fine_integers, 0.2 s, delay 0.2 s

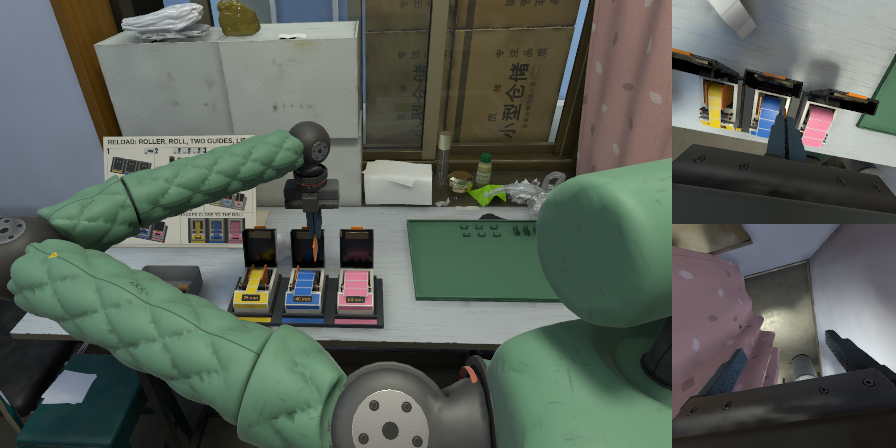R 755 -518 278, 0 0 -100, 0 -100 0, 110. L 594 384 161, 1 0 -100, 0 -100 0, 2. Base. Camera -219 263 726, 83 8 -56, 6 -100 -4
75487,-51819,27751,-31412,-6,29,11000,59359,38426,16137,31402,57,185,178,0,0,0

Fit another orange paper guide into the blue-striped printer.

75516,-51861,27730,-31398,-6,33,11000,59257,38706,12634,31429,48,205,0,-4,3,8
